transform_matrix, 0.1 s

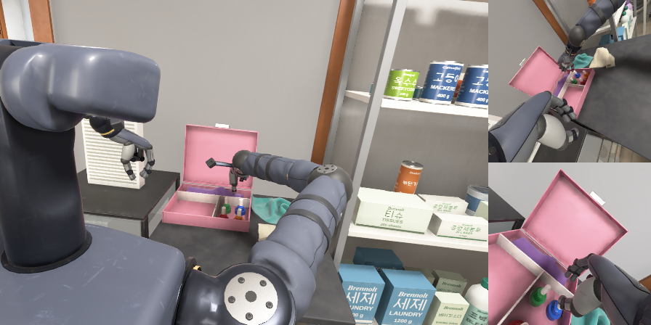R 746 -147 120, 29 3 -96, 95 13 29, 35, tips 15 22 124, 24 72 125, 6 71 125, -10 41 66, -21 39 60. L 490 101 242, 0 0 -100, -78 62 0, 16, tips 15 -31 124, 24 -62 125, 7 -62 125, -10 -40 66, -21 -39 60. Base. Camera -184 -211 545, 94 3 -33, 7 -99 9
right matrix: -0.134 0.947 0.291 0.746 0.991 0.130 0.035 -0.147 -0.005 0.293 -0.956 0.120; gripper: 0.035; thumb: 0.015 0.022 0.124; index: 0.024 0.072 0.125; middle: 0.006 0.071 0.125; ring: -0.010 0.041 0.066; little: -0.021 0.039 0.060
left matrix: -0.620 -0.785 -0.001 0.490 -0.785 0.620 0.003 0.101 -0.001 0.003 -1.000 0.242; gripper: 0.016; thumb: 0.015 -0.031 0.124; index: 0.024 -0.062 0.125; middle: 0.007 -0.062 0.125; ring: -0.010 -0.040 0.066; little: -0.021 -0.039 0.060
base: 0.000 0.000 0.000

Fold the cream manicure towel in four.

right matrix: -0.279 0.932 0.229 0.729 0.960 0.271 0.067 -0.179 0.000 0.239 -0.971 0.116; gripper: 0.031; thumb: 0.015 0.023 0.124; index: 0.024 0.070 0.125; middle: 0.006 0.070 0.125; ring: -0.010 0.041 0.065
left matrix: -0.620 -0.785 -0.001 0.489 -0.785 0.620 0.003 0.101 -0.002 0.003 -1.000 0.242; middle: 0.006 -0.063 0.125
